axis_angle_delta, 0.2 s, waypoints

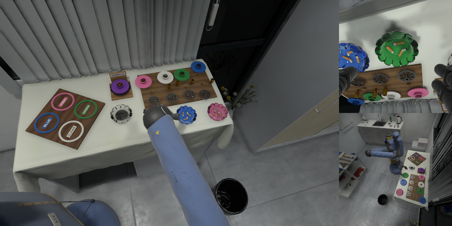R 782 -122 1037, 42 27 -87, -55 84 0, 134, tips 0 -79 176, 15 78 178, -15 78 178. Base. Camera 361 -396 1908, 45 25 -86, 58 -81 7

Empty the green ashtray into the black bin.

position: 0.1 -0.4 -1.8; rotation: 0.08 -0.14 0.99 3.3; gripper: 13.4; thumb: 0.0 0.0 0.1; index: 0.0 0.0 0.0; middle: 0.0 0.0 0.0
base: 0.0 0.0 0.0
